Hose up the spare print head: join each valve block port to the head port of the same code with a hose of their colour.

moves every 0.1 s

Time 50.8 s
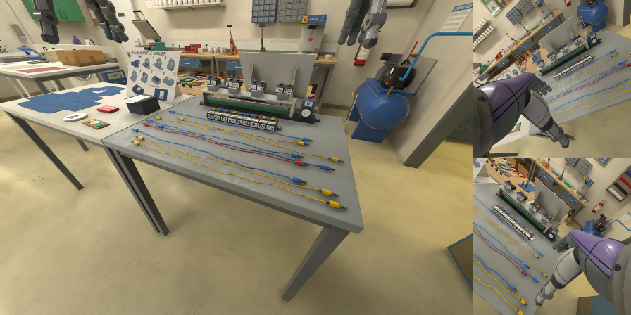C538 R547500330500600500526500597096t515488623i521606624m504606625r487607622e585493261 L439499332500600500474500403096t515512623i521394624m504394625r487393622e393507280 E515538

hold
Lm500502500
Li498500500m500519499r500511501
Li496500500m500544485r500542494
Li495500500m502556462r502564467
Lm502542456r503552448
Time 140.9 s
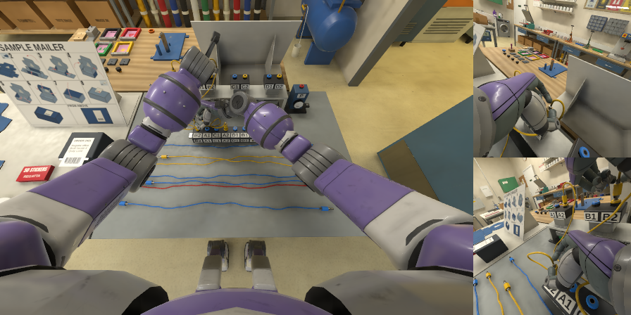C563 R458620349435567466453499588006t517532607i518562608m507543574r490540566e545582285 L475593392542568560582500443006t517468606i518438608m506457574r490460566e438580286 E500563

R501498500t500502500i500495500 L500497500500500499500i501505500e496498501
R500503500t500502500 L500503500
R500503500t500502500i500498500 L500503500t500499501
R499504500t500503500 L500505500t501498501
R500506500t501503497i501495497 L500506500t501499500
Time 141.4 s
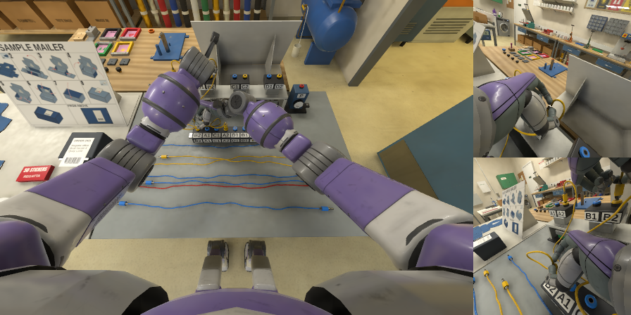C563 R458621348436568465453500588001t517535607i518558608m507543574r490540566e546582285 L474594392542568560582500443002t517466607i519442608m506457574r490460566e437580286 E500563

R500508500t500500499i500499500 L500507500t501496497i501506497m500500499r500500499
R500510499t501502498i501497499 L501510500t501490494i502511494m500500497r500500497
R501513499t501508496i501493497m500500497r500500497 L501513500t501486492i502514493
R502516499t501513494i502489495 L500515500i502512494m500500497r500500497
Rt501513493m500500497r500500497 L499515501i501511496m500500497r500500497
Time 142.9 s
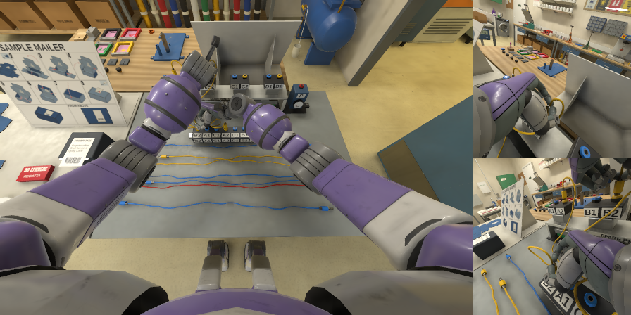C563 R458624349435568466453500588000t519534607i520555604m507544563r490542556e544582285 L475595393542567561582500443000t519464605i519447605m506456566r490458559e438580286 E500563

R500497499 Li499499503m500500504
R500494499 Lt498501500m500500504r500501503
Rt500509495i500494498 Lr500501502
Rt501507496i500495498 Lm500500502r500500502
R500501501t500503499i499497500 Lm500500502
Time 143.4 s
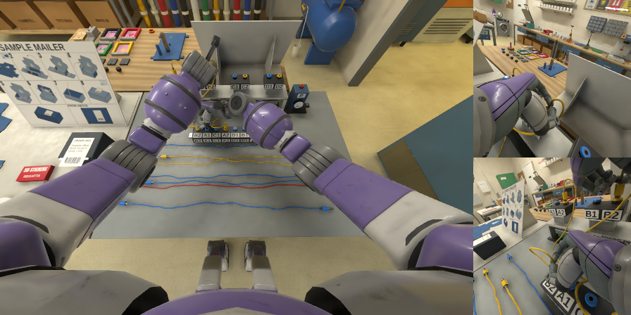C563 R458622348436568465453500588000t518537605i520553606m507546563r490543556e545582285 L475595393542568561582500443000t519465605i519448605m506456571r490459563e438580286 E500563

R500504501t500502500i500498500m500499501 Lt499500501i499498503r500500502
R500506501t500501500i500499500m500499502r500499502
R500508500m500499503r500499503
R500510500m500499504r500499504
R500512499i500499500m500499504r500499504 Lm500500501
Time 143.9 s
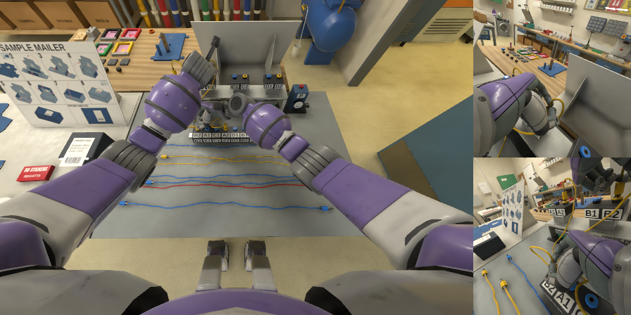C563 R457623349435568466453499588000t519537605i519554607m507544566r490542559e544582285 L475595393542567561582500443000t518465606i519447605m506457572r490460564e438580286 E500563

R500512498i500500501m500500504r500499503
R500512498t498501501m500500503r500499503
R500513499m500500503
R500514501r500500502
R502514501
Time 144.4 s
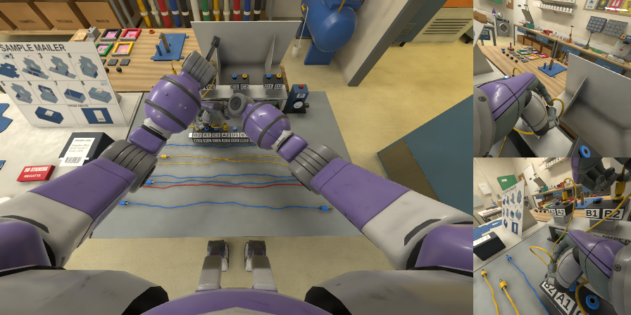C563 R457624350435568466453499588000t521536605i520552606m507543571r490541563e543582286 L475595394542567561582501443000t518465606i519447605m506457573r490460564e438580287 E500563

R504514500t497501501m500500501r500500501
R504514498
R504514496
R503514497m500500501r500500501
R502514498i499501502
hold
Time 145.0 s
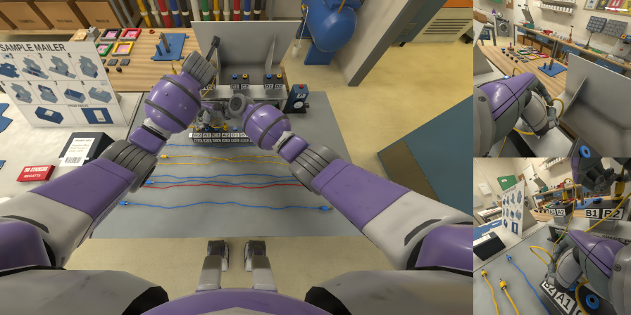C563 R457624349435568466453498588000t520536605i520553605m507543572r490541564e543582285 L475595394542567561582501443000t518465606i519447605m506457573r490460564e438580286 E500563

R502514499
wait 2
R501508499499500499500 L500507499499500500500
R502501500500500500500t497499502i499504503m499500501 L499501498t500502500i499496503
R511491502500500499500t497494502i498510503r500499501 L495492492500500501500t499505500i498491502m500500501r500500501
R523482504500501498500t497491501i498513501m500500502r500499502 L490484484500500502500t499508500i498488501m500500502r500500502
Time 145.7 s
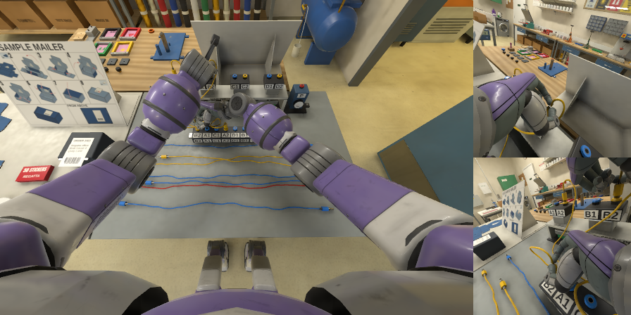C563 R459622349435568467453499588001t518534606i518557608m506543573r490541565e546582284 L474594391542568560582501443002t518467606i518443608m506457573r490460565e437581285 E500563

R536475501501501497500t499492501m500500501e538495501 L486479478499502503500i499490500
R546475496501501495500t500496500 L484482475497503505500t500504500e475498492
R554477493501501493500 L483486474495504507500
R556481490501502492500 L484492475495504508500
R557485487501502491500 L485495476495505509500
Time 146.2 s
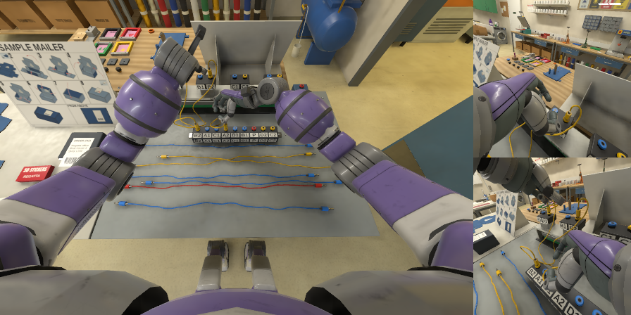C563 R484609347442576471456501590013t517527607i517567608m506543574r490540566e570579282 L465585378537575555578506438013t517473606i517433608m506457575r490460566e425581281 E500563

R558486485501502490500 L485497476495505509500
R559488484501502489500 L485499476494505510500
R558490483501502489500 L485501476494505510500
R558491481502502488500 L483502475493506511500e476493490
R556493478502502487500 L481504472493507512500e473491489
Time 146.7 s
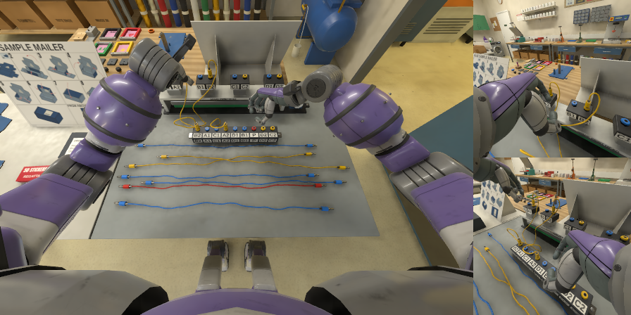C563 R513603340455586476461505592013t517527607i517567608m506543574r490540566e595572271 L458584366528585545571513431013t517473606i517433608m506457575r490460566e414579276 E500563

R555495475502503484500 L478507467492508514500e471491484
R553498471502504482500 L475510463491509516500e470490480
R551500468504505480500 L472512458490510518500e467486476
R545504467504505479500 L470516455489510519500e466483473
R540505468504505478500 L467518454488510521500e465479470
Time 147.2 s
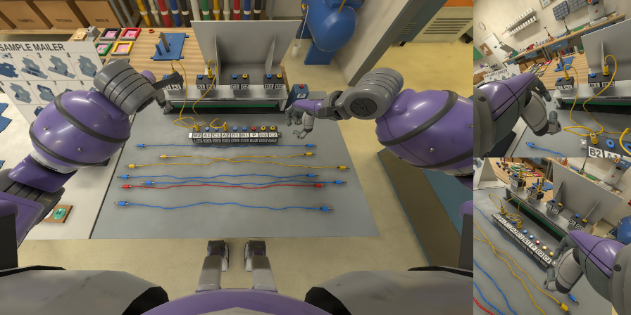C563 R544601323486598486472510596013t517527607i517567608m506543574r490540566e613558256 L442590343504596526551520417013t517473606i517433608m506457575r490460566e396572264 E500563

R535508470503505477500 L466519455488511521500
R530511475503505477500 L465520457488511521500
R527513480504505476500 L465522458488511521500
R524514485504505476500 L464523461488511521500
R520516487504505477500 L463525463488511521500
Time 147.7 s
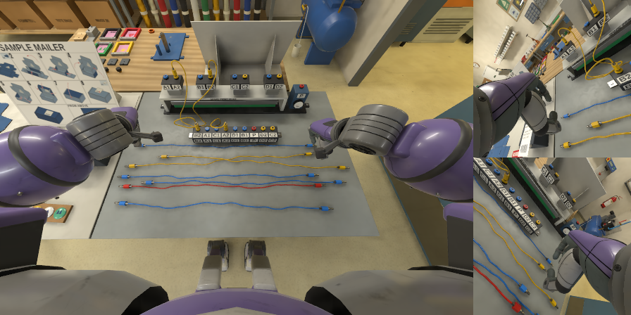C563 R562607311528596493487511598013t517527607i517567608m506543574r490540566e616555250 L421601319469595508525516404013t517473606i517433608m506457575r490460566e380557247 E500563

R517519486504505477500 L463527463489510520500
R514520482504505478500 L465528460489510519500
R512522474504505481500 L470529456490509518500
R510524466504504483500e492519491 L476530453492508516500
R508525457503503485500e494516486 L483530452493506512500
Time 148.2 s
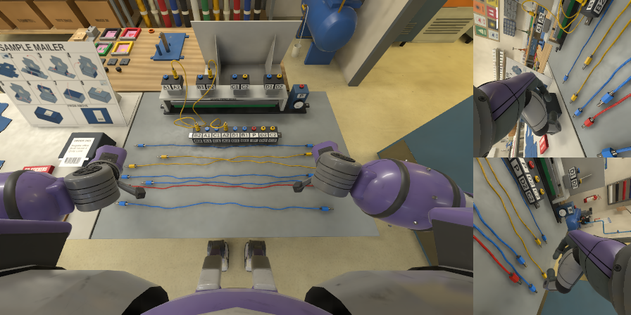C563 R571617299560580496499506600013t517527607i517567608m506543574r490540566e611566247 L402615296438579501503503400013t517473606i517433608m506457575r490460566e374543237 E500563

R507525451502503488500e496513480 L489529453494505510500
R506523449501502492500e498508477 L494525462496504507500
R505521451500501495500e500505478 L498522473498502504500
R504519460 L499520481499501502500
R503517473500501499500 L499518487499500501500
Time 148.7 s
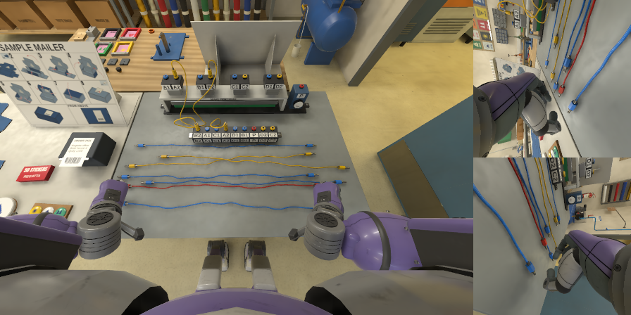C563 R574627275570571495503504600013t517527607i517567608m506543574r490540566e610570236 L399627279430571501497497400013t517473606i517433608m506457575r490460566e375547232 E500563

R502511487 L500511493499500501500
L500504498
hold
R500500500
hold
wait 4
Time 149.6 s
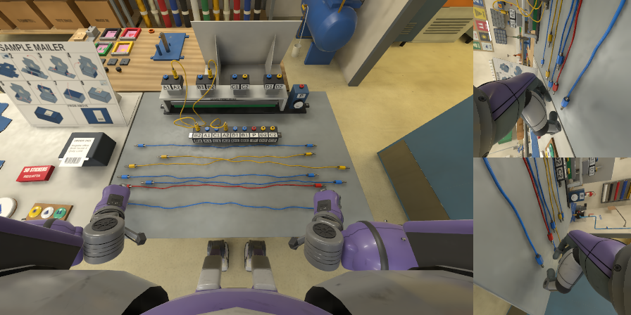C563 R575631270570571495503504600013t517527607i517567608m506543574r490540566e610570234 L398631276429571500496497400013t517473606i517433608m506457575r490460566e375549231 E500563

L500499500
hold
hold
hold
R500509503 L501510502500501500500
R501518506500499499500 L501519504500503500500
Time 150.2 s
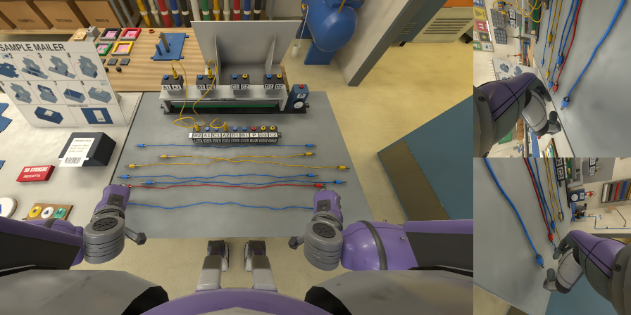C563 R575632271570571495504504600013t517527607i517567608m506543574r490540566e610571235 L398632276429570500496497400013t517473606i517433608m506457575r490460566e376550231 E500563

R500519505 L501519504
R500515503 L501516502
R500511501 L501511501500501499500
R500508500 L500508500
R500504500 L500504500
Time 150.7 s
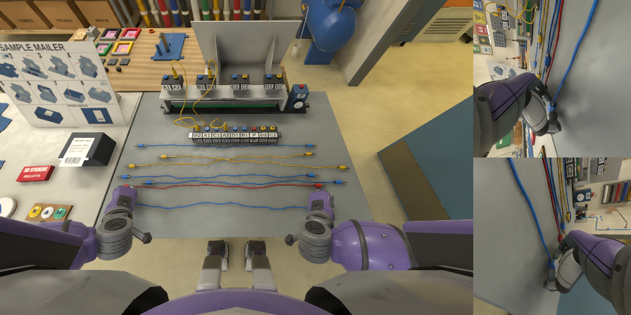C563 R575640272571570496503503600013t517527607i517567607m506543574r490540566e608574235 L399640278429571503493497400013t517473606i517433607m506457575r490460566e378555230 E500563

L500503499
hold
hold
R500491500500500500500t500499500i500501501
R500480500 Li500499502
R500476501
